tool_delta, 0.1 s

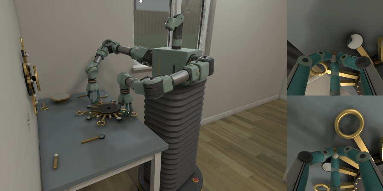R -383 528 1278, -3 100 -3, 85 1 -52, 8, tips 0 -12 146, 11 6 146, -10 6 146. L -113 527 1065, 0 100 4, -91 1 -42, 9, tips 0 10 146, 13 -8 146, -9 -6 147. Base. Camera 1404, 0 35 94, 100 -1 0

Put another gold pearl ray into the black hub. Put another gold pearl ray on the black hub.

R500503501501501502492t500514493i481489488m518491489 L497502500500499502491t500486493i483510490m519511488 B500500500
